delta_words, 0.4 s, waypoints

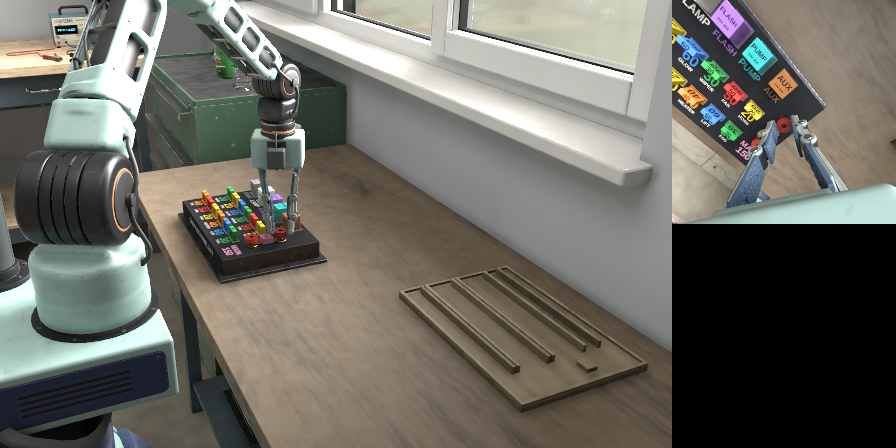R -107 560 1239, 0 100 0, 100 0 -3, 25. Base. Camera 645, 0 41 91, 100 0 0

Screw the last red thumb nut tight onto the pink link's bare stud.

R up 1 ccw 2 open 15 B500500500
